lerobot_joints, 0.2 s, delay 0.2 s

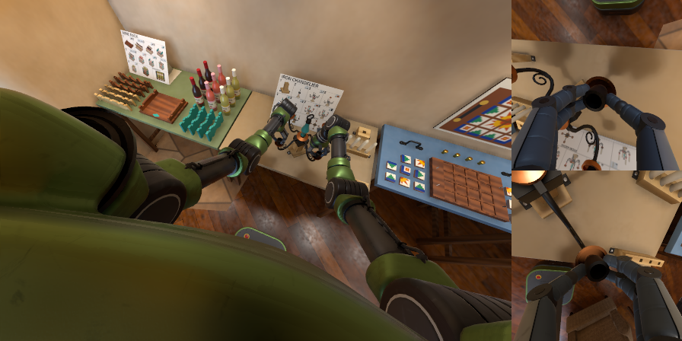R joints -10 37 48 23 -90 79, 670 -113 1008, 10 -27 -96, 34 -90 29, 21, tips 0 -22 145, 12 17 146, -12 15 146. L joints -10 38 47 -23 -90 -80, 671 118 1009, -2 -29 -96, 1 96 -29, 21, tips 0 20 144, 12 -18 146, -12 -19 146. Torso joints 844. Base. Camera 95 24 1827, 38 16 -91, 38 -92 0
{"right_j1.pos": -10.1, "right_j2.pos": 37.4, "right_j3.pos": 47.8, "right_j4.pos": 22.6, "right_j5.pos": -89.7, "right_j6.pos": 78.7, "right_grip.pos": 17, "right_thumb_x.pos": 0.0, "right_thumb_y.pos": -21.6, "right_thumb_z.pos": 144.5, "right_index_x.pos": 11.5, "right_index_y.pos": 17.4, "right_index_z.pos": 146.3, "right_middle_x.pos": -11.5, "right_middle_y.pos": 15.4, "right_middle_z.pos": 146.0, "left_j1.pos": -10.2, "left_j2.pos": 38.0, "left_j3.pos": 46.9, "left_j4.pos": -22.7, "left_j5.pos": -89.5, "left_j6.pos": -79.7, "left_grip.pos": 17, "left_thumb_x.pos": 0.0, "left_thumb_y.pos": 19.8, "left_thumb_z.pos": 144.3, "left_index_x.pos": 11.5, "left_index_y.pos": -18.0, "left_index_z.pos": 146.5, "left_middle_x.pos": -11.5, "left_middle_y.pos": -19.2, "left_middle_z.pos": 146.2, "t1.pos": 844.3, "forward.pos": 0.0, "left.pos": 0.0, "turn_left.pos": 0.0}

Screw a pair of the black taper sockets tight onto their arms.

{"right_j1.pos": -10.1, "right_j2.pos": 37.4, "right_j3.pos": 47.9, "right_j4.pos": 22.0, "right_j5.pos": -78.4, "right_j6.pos": 105.4, "right_grip.pos": 3, "right_thumb_x.pos": 0.0, "right_thumb_y.pos": 1.0, "right_thumb_z.pos": 134.8, "right_index_x.pos": 11.5, "right_index_y.pos": -1.5, "right_index_z.pos": 138.3, "right_middle_x.pos": -11.5, "right_middle_y.pos": -1.6, "right_middle_z.pos": 139.1, "left_j1.pos": -10.5, "left_j2.pos": 37.2, "left_j3.pos": 48.4, "left_j4.pos": -22.4, "left_j5.pos": -78.4, "left_j6.pos": -106.2, "left_grip.pos": 4, "left_thumb_x.pos": 0.0, "left_thumb_y.pos": -2.5, "left_thumb_z.pos": 135.2, "left_index_x.pos": 11.5, "left_index_y.pos": 0.9, "left_index_z.pos": 138.5, "left_middle_x.pos": -11.5, "left_middle_y.pos": -1.2, "left_middle_z.pos": 139.2, "t1.pos": 844.5, "forward.pos": 0.0, "left.pos": 0.0, "turn_left.pos": 0.0}
